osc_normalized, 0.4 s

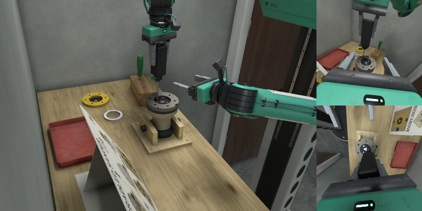R 354 -324 326, -1 0 -100, 100 1 -1, 42. L 333 -198 287, -1 -98 -17, -100 1 0, 85. Base. Camera 954 381 710, -56 -65 -52, -77 63 4

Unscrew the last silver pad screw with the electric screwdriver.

[0.002, -0.002, 0.069, 0.000, 0.000, 0.000, 0.42, 0.000, 0.000, 0.000, 0.000, 0.000, 0.000, -0.55, 0.000, 0.000, 0.000]
